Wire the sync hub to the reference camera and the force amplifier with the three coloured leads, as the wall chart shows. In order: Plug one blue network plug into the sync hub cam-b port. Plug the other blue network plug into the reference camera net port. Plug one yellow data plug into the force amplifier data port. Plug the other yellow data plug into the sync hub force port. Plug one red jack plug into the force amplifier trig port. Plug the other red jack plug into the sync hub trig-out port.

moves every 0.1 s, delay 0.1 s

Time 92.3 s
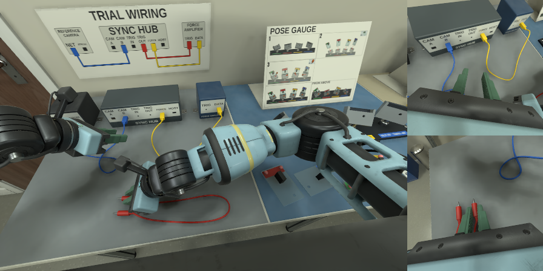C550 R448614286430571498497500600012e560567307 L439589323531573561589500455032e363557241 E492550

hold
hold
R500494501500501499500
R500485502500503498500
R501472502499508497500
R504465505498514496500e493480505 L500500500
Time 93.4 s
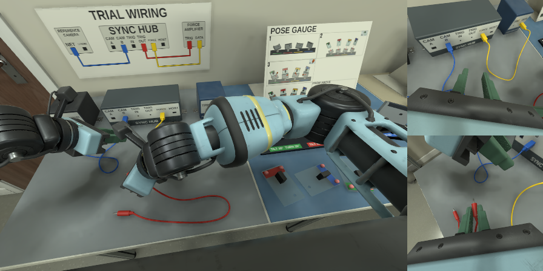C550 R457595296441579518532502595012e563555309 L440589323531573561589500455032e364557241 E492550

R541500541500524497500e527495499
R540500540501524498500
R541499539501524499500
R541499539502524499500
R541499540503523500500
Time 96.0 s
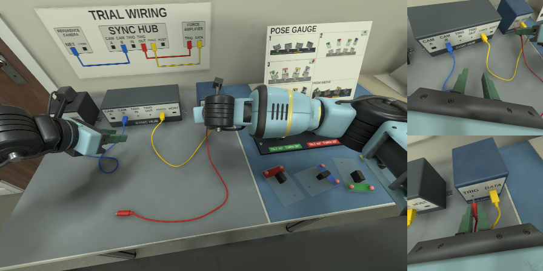C550 R503603358490572569599501514012e585560306 L440589323531573561589500455032e364557240 E492550

R499500504
R499500504
R500500504
R500500504
R500500504
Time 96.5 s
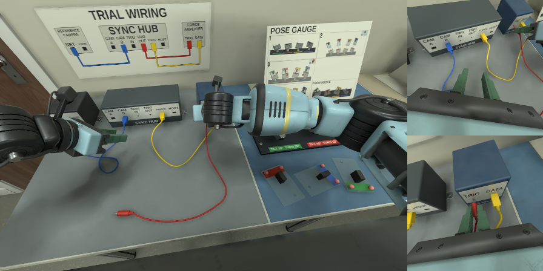C550 R503603360490572569599501514012e584560306 L440589323531573561589500455032e364557241 E492550

hold
hold
R499500504
R499500507
R499500508
R499500508
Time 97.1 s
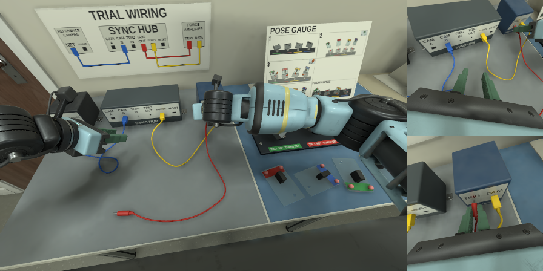C550 R503603361490572568599501514012e583560307 L440589323531573561589500455032e364557241 E492550

R499500509
R499500510
R499501510501500501500
hold
R500500504
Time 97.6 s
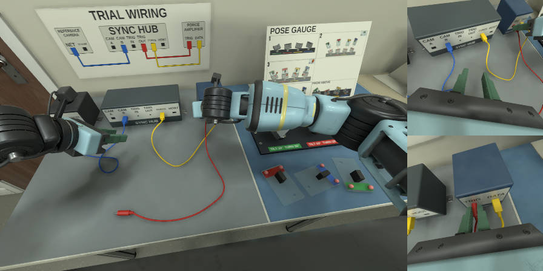C550 R503603363490573568599501514012e582559307 L440589323531573561589500455032e363557241 E492550

R500500501e501497500
R500500499
R500500497
hold
R500500497
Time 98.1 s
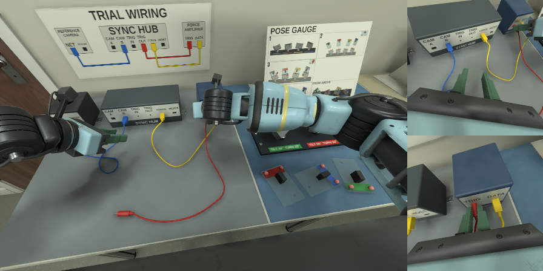C550 R503603362489572568599501514012e583559307 L440589323531573561589500455032e364557240 E492550

hold
hold
R500500497500500500516 L493500498
R501499496 L485500497
R501494491 L475499496
R501488488499499500500 L470499496
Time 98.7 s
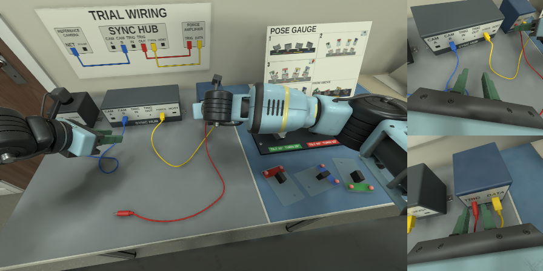C550 R503603362489572569599501514028e583559307 L435589323531573561589500455032e362556238 E492550

R499483480498496499500 L474500497
R495481471497491498500 L483501498
R485485462496485497500 L491500499
R476492456495481497518e498491502 L495500500
R469499454495478497500e492494503
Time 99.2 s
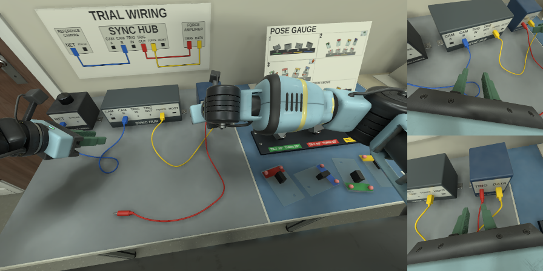C550 R499595347480575563595499530028e586555307 L425589321531573561589500455032e359553228 E492550

R466503455495478498500e488499503 L499500500
R465504455496477499500e485502503
R465504454497477499500e483500504
R465503454498477499500
R465503455498477500500
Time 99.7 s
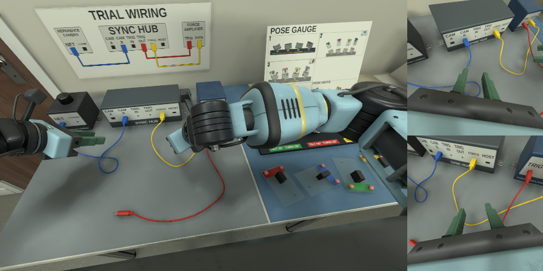C550 R481595322460580545575499567046e580554308 L425589321531573561589500455032e359553228 E492550

R466503454499477501500
R466503454500477502500
R466502454500477503500e478504501
R466502455500477504500e476504500
R466502454501478505500e475506499
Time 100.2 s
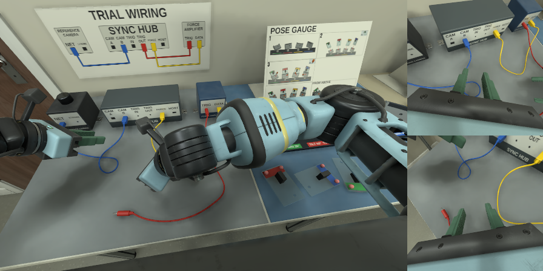C550 R463597297443579524540502592046e568556309 L425589321531573561589500455032e359553228 E492550

R468505455502478505500e474508498
R472509462502481505500
R479514471502484504500
R488515482502490503500 L500500500
R495514492501495502500
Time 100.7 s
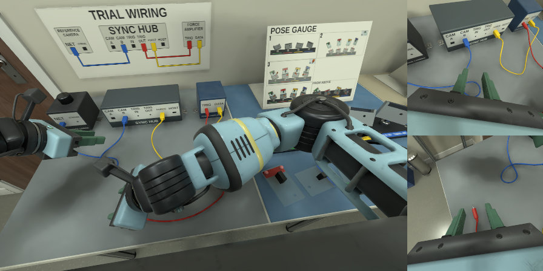C550 R449601277432573505507500600046e556561308 L425589321531573561589500455032e359553228 E492550

R499510498500497502500
R500506500
hold
hold
hold
R500504501500499499481
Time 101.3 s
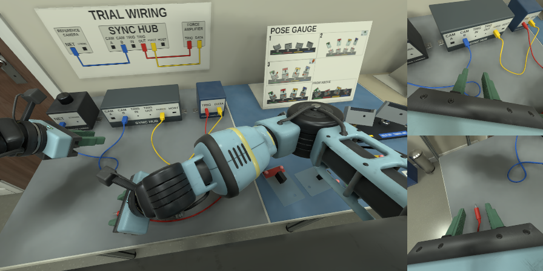C550 R448605276430572502503500600046e556565307 L425589321531573561589500455032e359553228 E492550

R501509501500498499500
R501514501500496500500
R501517500500496500500
R501515500500497500500e502504499
R500511500e501502499
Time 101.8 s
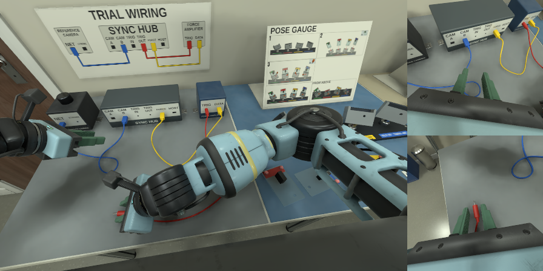C550 R448611276431572499498500600027e557567307 L425589321531573561589500455032e359553228 E492550

R500506500
hold
R500502500
R500502500500500500474
hold
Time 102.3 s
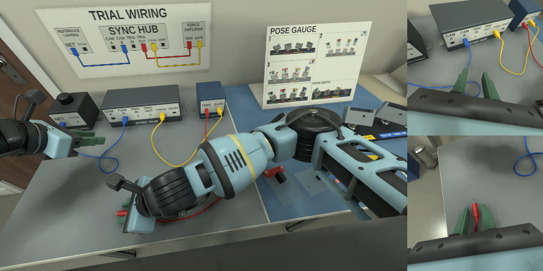C550 R448614277430572498497500600027e557568306 L425589321531573561589500455032e359553228 E492550

hold
hold
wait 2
R500495502500501499500
R500486502499503498500
R500474502499509497500
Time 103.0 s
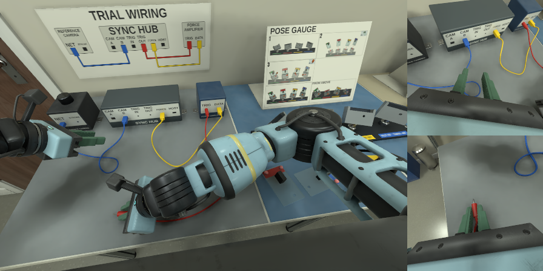C550 R448613277430572499498500600012e557567306 L425589321531573561589500455032e359553228 E492550

R501467505498516495500e488482504
R502466516498522494500e485478504
R502469530498525494500e487477503
R503480542498526495500e491483502
R504491550499527495500e493489501
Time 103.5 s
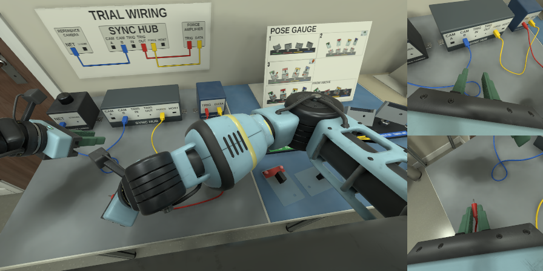C550 R449597284439578516528502596012e551558308 L425589321531573561589500455032e359553228 E492550

R504498552500527496500e493495500
R504498552502527498500e492495499
R505499552502527499500e492495499
R505498552503527500500
R504498552504527501500
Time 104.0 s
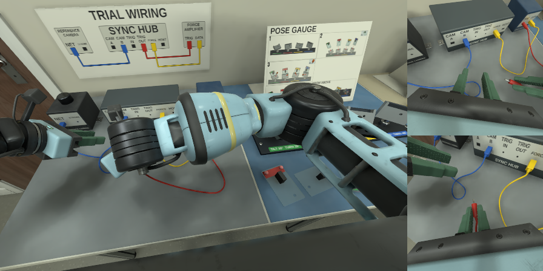C550 R451595311459581542571500571012e548554308 L425589321531573561589500455032e359553228 E492550

R504499551505527502500
R504505549506526503500
R503512546507525503500
R501518537507521503500
R499519526505515503500
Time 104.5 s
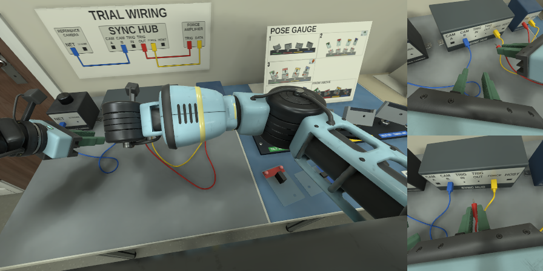C550 R453597338482576563596498529012e539555306 L425589321531573561589500455032e359553228 E492550

R499514517503508502500
R499507512
R499502508
R499501504500500500500
hold
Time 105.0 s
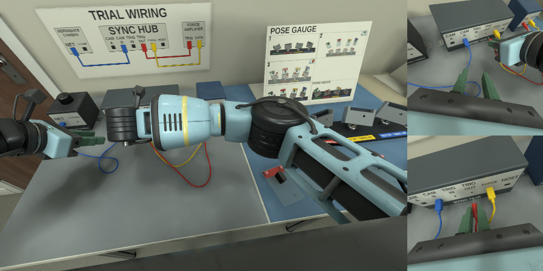C550 R452603347490572569599500514012e534559303 L425589321531573561589500455032e359553228 E492550

hold
R500500500
hold
R500500501
R500501503
R499501506500500501500
R499501507
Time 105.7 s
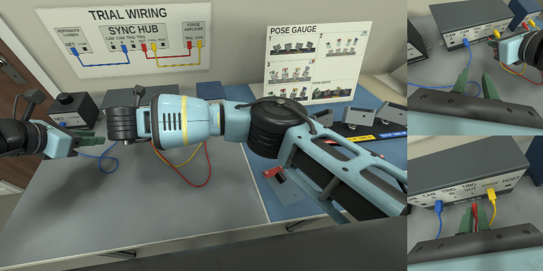C550 R452603348490572569599500514012e534559303 L425589321531573561589500455032e359553228 E492550

R499500506
R499500504
R499500504
R500500504
R500500503
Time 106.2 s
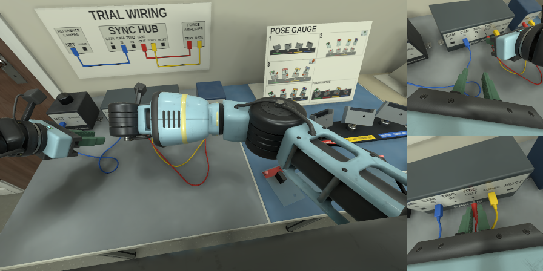C550 R452603351490572569599501514012e533559303 L425589321531573561589500455032e359553228 E492550

R499500504
R499500505
hold
hold
R500500502
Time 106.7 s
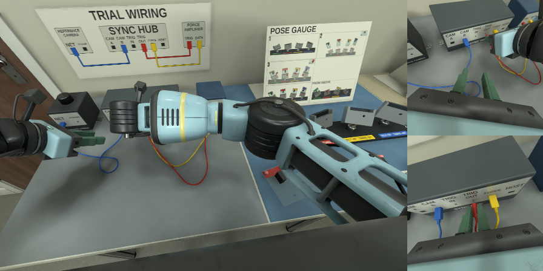C550 R451603353490572568599501514012e533559303 L425589321531573561589500455032e359553228 E492550

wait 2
R500500504
R499500507
R499500508
R499500508
R499500509
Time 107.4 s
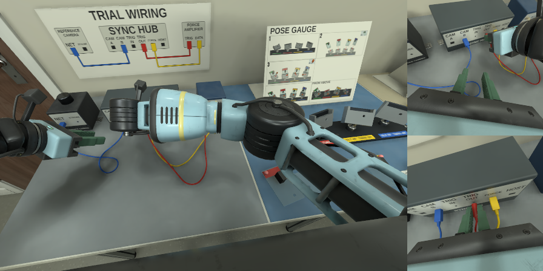C550 R451603354490573568599501514012e532558302 L425589321531573561589500455032e359553228 E492550

R499500510
R500501510
hold
R500500504
R501500501
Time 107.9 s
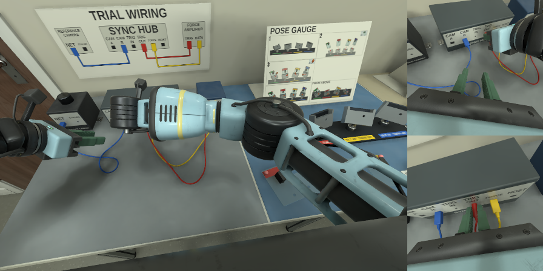C550 R451603356490573568599501514012e531558302 L425589321531573561589500455032e359553228 E492550

R501500499
R501500497
hold
hold
R501500497499500500516 L498495496
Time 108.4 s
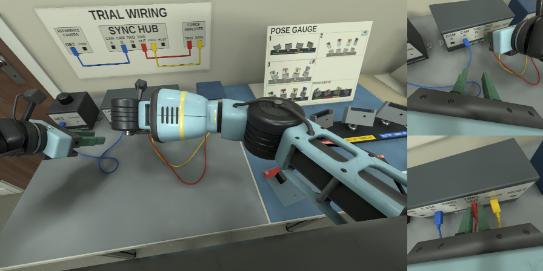C550 R451603355489572569599501514012e532558302 L425589321531573561589500455032e359553228 E492550

R501499496 L496490492
R501495494 L495488490
R501490491 L496490491
R502483485500498500500 L497493494
R502477480500496500500 L498495497
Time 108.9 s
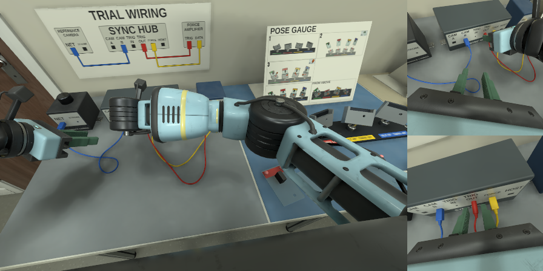C550 R452601353489572568599501514028e533558303 L423585318531573561589500455032e358551224 E492550

R502470477500493500500
R501466476500491499500e514480507 L500499499
R502467480500491499500
R501471484499492500500
R501479489499494500500
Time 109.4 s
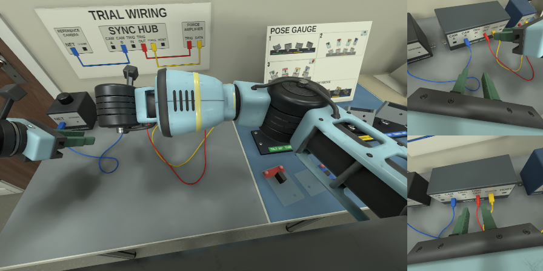C550 R453585341480572567596501527028e540549307 L422583317531573561589500455032e358550223 E492550

R500486493500496500500
R500491496500497500500
R500495498
R500498499
hold
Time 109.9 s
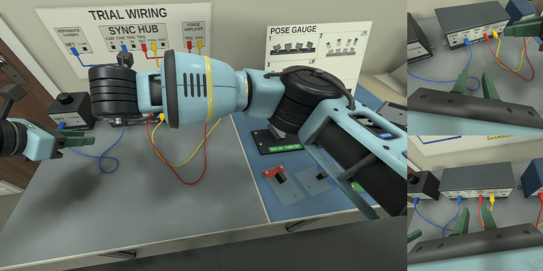C550 R453578337475572565594501534028e543546307 L422583317531573561589500455032e358550223 E492550

hold
hold
hold
hold
hold
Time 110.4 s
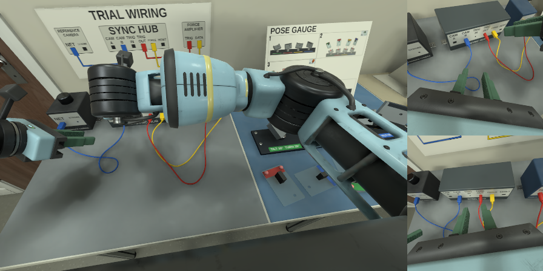C550 R453578337475572565594501534028e543546307 L422583317531573561589500455032e358550223 E492550

hold
hold
hold
hold
hold
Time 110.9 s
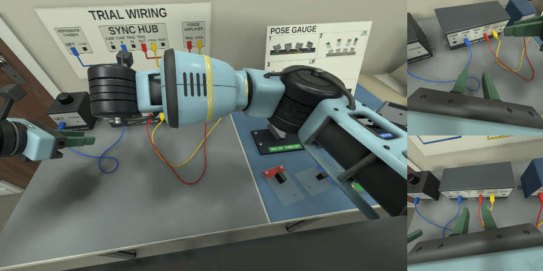C550 R453578337475572565594501534028e543546307 L422583317531573561589500455032e358550223 E492550

done
